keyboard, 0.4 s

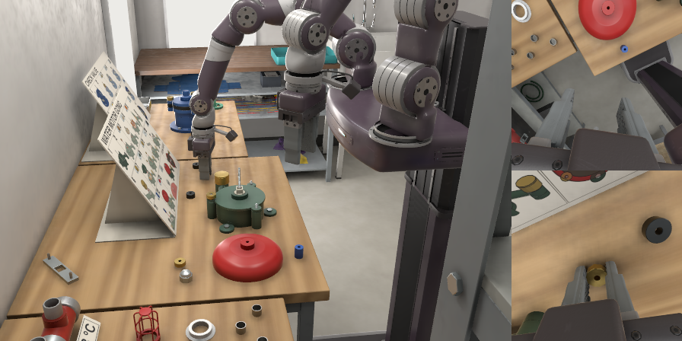R -154 671 1391, 0 100 0, 10 0 100, 23. L 83 385 894, -1 100 1, 53 0 85, 54. Base. Camera 1545, 0 43 90, 100 1 0

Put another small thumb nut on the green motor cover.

R> a9 r12 s20 q2 x23
